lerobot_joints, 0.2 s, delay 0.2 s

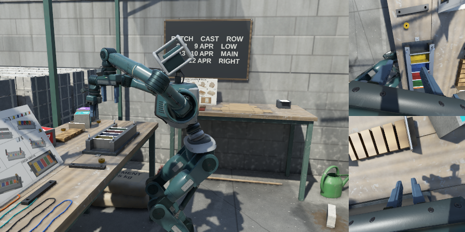R joints 108 24 -97 81 -81 91 75, 534 -105 131, 11 -4 -99, -32 -95 0, 20. L joints 136 52 -104 97 -59 109 -81, 401 267 278, 0 0 -100, 79 -62 0, 64. Torso joints 257. Base. Camera 313 1560 475, -16 -96 -21, -99 16 2
{"right_j1.pos": 107.7, "right_j2.pos": 23.6, "right_j3.pos": -97.4, "right_j4.pos": 80.6, "right_j5.pos": -80.5, "right_j6.pos": 90.9, "right_j7.pos": 74.7, "right_grip.pos": 19, "left_j1.pos": 135.7, "left_j2.pos": 51.8, "left_j3.pos": -103.5, "left_j4.pos": 96.7, "left_j5.pos": -58.8, "left_j6.pos": 109.2, "left_j7.pos": -81.3, "left_grip.pos": 58, "t1.pos": 257.3, "forward.pos": 0.0, "left.pos": 0.0, "turn_left.pos": 0.0}

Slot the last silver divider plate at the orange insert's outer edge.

{"right_j1.pos": 105.0, "right_j2.pos": 20.8, "right_j3.pos": -98.8, "right_j4.pos": 61.4, "right_j5.pos": -85.6, "right_j6.pos": 88.1, "right_j7.pos": 58.8, "right_grip.pos": 19, "left_j1.pos": 135.7, "left_j2.pos": 51.8, "left_j3.pos": -103.5, "left_j4.pos": 96.6, "left_j5.pos": -58.8, "left_j6.pos": 109.2, "left_j7.pos": -81.3, "left_grip.pos": 58, "t1.pos": 257.3, "forward.pos": 0.0, "left.pos": 0.0, "turn_left.pos": 0.0}
